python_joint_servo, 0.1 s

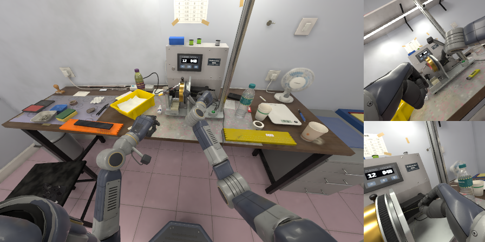R joints -16 47 -16 65 126 52 -66, 745 -34 915, 86 28 -42, 45 -80 40, 0, tips 15 42 125, 24 48 125, 7 48 126, -10 42 57, -22 41 52. L joints 81 3 -71 125 43 -47 -31, 506 161 889, 72 -26 -64, -61 22 -77, 0, tips 21 -44 80, 17 -48 125, 6 -44 74, -10 -41 66, -22 -39 60. Torso joints 423. Base. Head 6 43. Camera 116 9 1289, 73 7 -68, 10 -100 0
right.servo_j([-0.285, 0.813, -0.275, 1.137, 2.203, 0.909, -1.146])
right.gripper.move(0.000)
right.move_thumb(0.015, 0.042, 0.125)
right.move_index(0.024, 0.048, 0.125)
right.move_middle(0.007, 0.048, 0.126)
right.move_ring(-0.010, 0.042, 0.057)
right.move_little(-0.022, 0.041, 0.052)
left.servo_j([1.419, 0.057, -1.247, 2.186, 0.748, -0.816, -0.537])
left.gripper.move(0.000)
left.move_thumb(0.021, -0.044, 0.080)
left.move_index(0.017, -0.048, 0.125)
left.move_middle(0.006, -0.044, 0.074)
left.move_ring(-0.010, -0.041, 0.066)
left.move_little(-0.022, -0.039, 0.060)
torso.move(0.423)
base.move(0.000, 0.000, 0.000)
head.move(0.097, 0.749)

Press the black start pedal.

right.servo_j([-0.292, 0.817, -0.276, 1.131, 2.197, 0.914, -1.140])
right.move_thumb(0.016, 0.051, 0.122)
right.move_index(0.022, 0.044, 0.123)
right.move_middle(0.006, 0.044, 0.124)
right.move_ring(-0.011, 0.042, 0.057)
right.move_little(-0.021, 0.041, 0.052)
left.move_thumb(0.022, -0.044, 0.081)
left.move_middle(0.006, -0.044, 0.075)
left.move_ring(-0.010, -0.041, 0.067)
left.move_little(-0.022, -0.038, 0.060)
